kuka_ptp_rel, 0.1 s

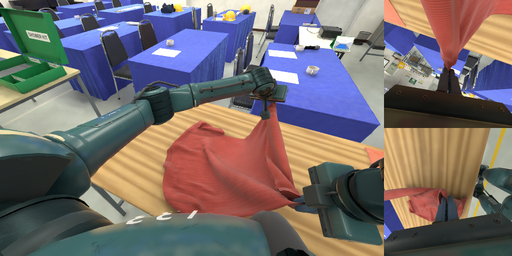R joints 79 50 -78 143 76 -91 165, 312 -132 1067, 20 12 -97, -94 -26 -23, 3. L joints 74 8 -73 63 43 -52 -125, 695 -37 1074, 69 -32 -64, 19 95 -27, 4. Torso joints 493. Base. Head 25 45. Camera 103 34 1424, 64 30 -71, 42 -91 0

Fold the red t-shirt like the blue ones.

R: PTP_REL {A1 0.06, A2 -0.24, A3 -0.03, A4 -0.05, A5 0.01, A6 -0.12, A7 0.17}
R: GRIP(0.0)
L: PTP_REL {A1 -0.03, A2 0.14, A3 0.03, A4 0.14, A5 0.04, A6 0.03, A7 -0.01}
L: GRIP(0.0)
SET_base({forward 0.3, left -13.9, turn_left -0.03})
